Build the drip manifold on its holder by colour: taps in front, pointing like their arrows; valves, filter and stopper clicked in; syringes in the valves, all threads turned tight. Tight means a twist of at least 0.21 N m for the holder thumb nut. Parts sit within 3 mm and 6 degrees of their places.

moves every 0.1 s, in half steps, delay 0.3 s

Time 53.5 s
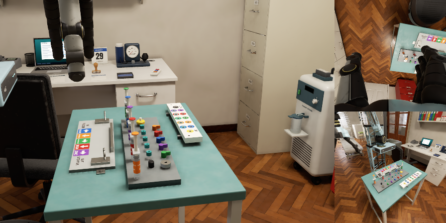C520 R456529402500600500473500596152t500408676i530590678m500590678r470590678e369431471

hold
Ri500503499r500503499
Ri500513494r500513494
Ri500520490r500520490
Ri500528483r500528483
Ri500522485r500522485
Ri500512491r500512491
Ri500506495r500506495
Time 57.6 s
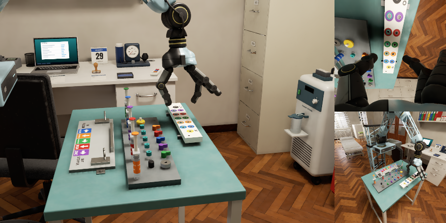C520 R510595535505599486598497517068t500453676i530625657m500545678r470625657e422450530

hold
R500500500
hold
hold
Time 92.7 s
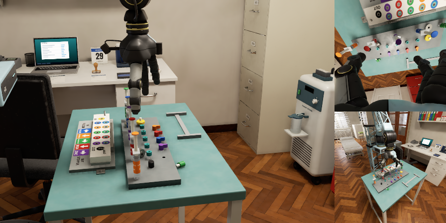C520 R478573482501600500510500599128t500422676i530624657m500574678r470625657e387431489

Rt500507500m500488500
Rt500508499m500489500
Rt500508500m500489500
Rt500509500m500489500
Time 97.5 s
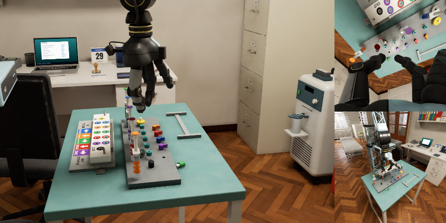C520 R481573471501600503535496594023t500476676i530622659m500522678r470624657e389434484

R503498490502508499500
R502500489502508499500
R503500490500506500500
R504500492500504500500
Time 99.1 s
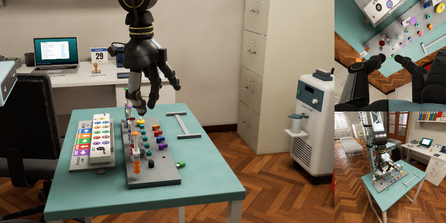C520 R483573465503600505547494588023t500476676i530622659m500522678r470624657e390435482

R499590498
R500588500
R501578502
R500554500
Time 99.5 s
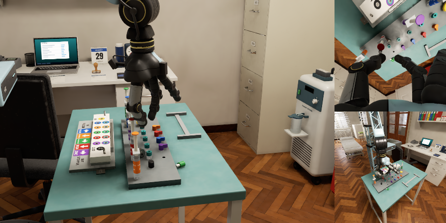C520 R483586465502600506547494588023t500476676i530622659m500522678r470624657e397441478

R499530498
R500512500
hold
hold
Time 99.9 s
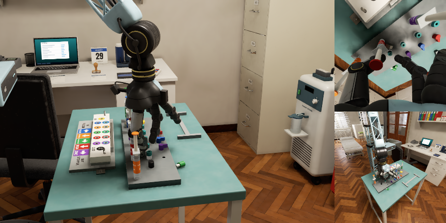C520 R483599465502600506547494588023t500476676i530622659m500522678r470624657e403447475

hold
hold
R498504501
R498508501
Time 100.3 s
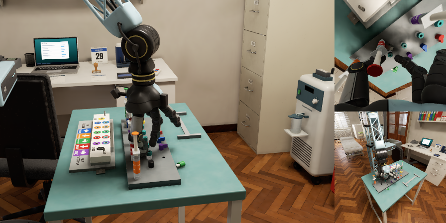C520 R483601465503600505547494588023t500476676i530622659m500522678r470624657e404447475

R501516502
R501522502
R501522502
R500516500
hold
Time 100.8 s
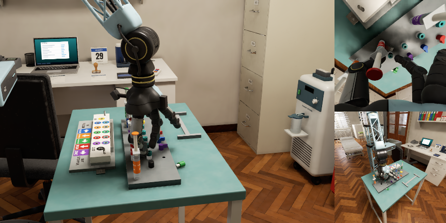C520 R483603465503600505547494588023t500476676i530622659m500522678r470624657e405448475

R500502500
Rt500502500i500502498m500499500
Rt500505500m500496500
Rt500505500
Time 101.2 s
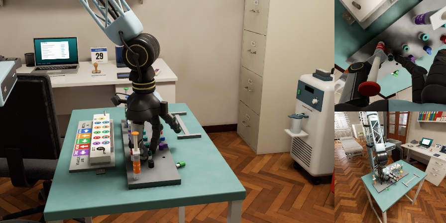C520 R483606466503600505547494588023t500476676i530622659m500522678r470624657e406450474

Rt500505500i500503497m500496500
Rt500505500m500496500
Rt500505500m500496500
Rt500501500m500499500
Rt500503499i500502498m500495498r500497503
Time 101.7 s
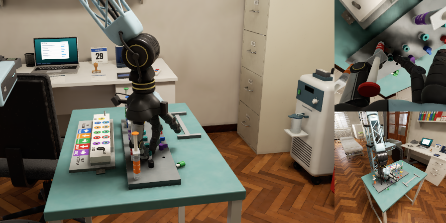C520 R483606466503600505547494588015t500480676i530621660m500518678r470624657e407450474

R500498500i500499501r500493506
R500490500t500504499i500497502m500493498r500493506
R500480500t500504498i500497502m500494498r500492506
R503462501i500497502r500493505
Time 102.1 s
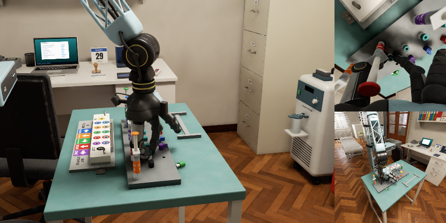C520 R483606466503600505547494588012t500482676i530621661m500517678r470624657e406450474

R507452502500502500500i500494504r500493505
R526462505500504500500i500493505r500494504
R541484508500508500500
R546506508500508500500i500495503r500497502
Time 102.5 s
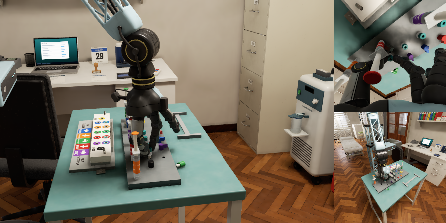C520 R483602466503600505547494588010t500483676i530617664m500516678r470615665e404448475

R536518506500506500500
R520518503500504500500
R509514501
hold
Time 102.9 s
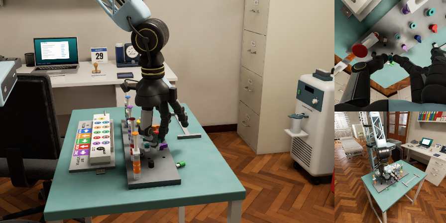C520 R491598467503600505551494586010t500483676i530610668m500516678r470609669e406448477

hold
hold
hold
hold
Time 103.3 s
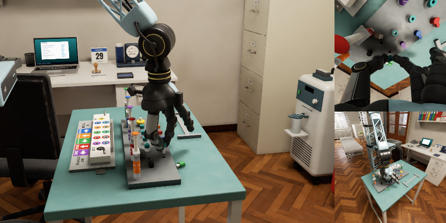C520 R493601467503600505552494585010t500483676i530607670m500516678r470608669e410451477

R498502501
R496506501501500497500
R496510501503500497500
R500510500
R502510499
R503512501
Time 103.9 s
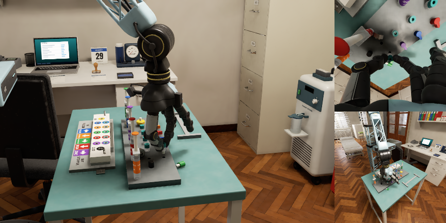C520 R493602467504600506552493585010t500483676i530607670m500516678r470608669e409451476

R502510499
R502510499
R500510500
R500510500
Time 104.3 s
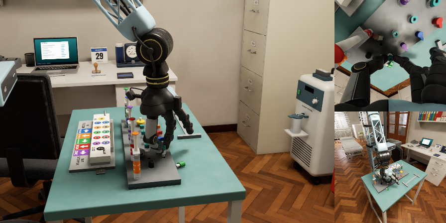C520 R493604467505600506552492585010t500483676i530607670m500516678r470608669e410452475

R500508500
R500506500
hold
hold
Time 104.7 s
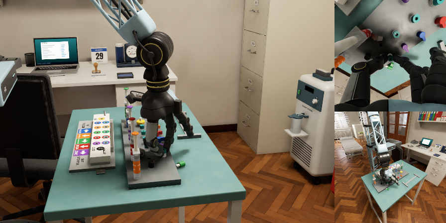C520 R493606467505600506552492585010t500483676i530607670m500516678r470608669e411453475

Rt500503499m500495498
Rt500501500m500498500
Rt500499500m500501500
hold
Rt500499500m500501500
Rt500499500m500501500
Rt500497500m500502500
Rt500495500i500504498m500504500r500504498
Rt500495500i500510493r500510493
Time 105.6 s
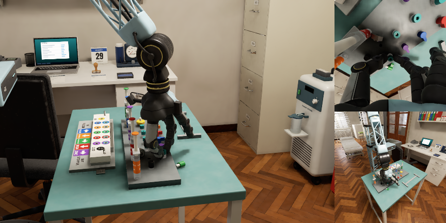C520 R493607467505600506552492585013t500481676i530607670m500518678r470608669e411454475

Ri500512491r500512491
Ri500511491r500509492
Ri500508494r500507494
Ri500505496r500505496
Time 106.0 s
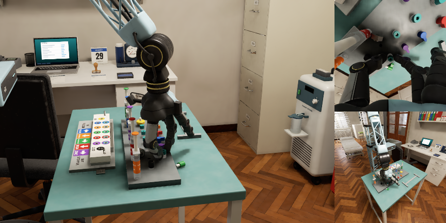C520 R493607467505600506552492585021t500477676i530614666m500521678r470615665e411454475

R500490500
R498478501500502500500
R496448501500514500500i500503497
R493418503497528499500
